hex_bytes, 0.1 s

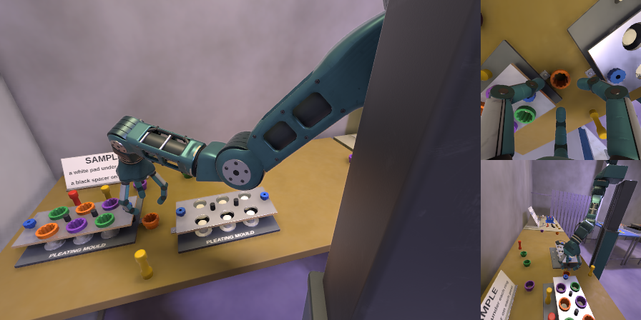R -288 416 514, 1 100 1, 58 0 -81, 62, tips 0 -39 152, 34 20 152, -34 20 152. Base. Camera 511, -2 49 87, 100 3 0

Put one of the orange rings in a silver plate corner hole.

7FC80087580080080094D800800800800800800800800800800800800
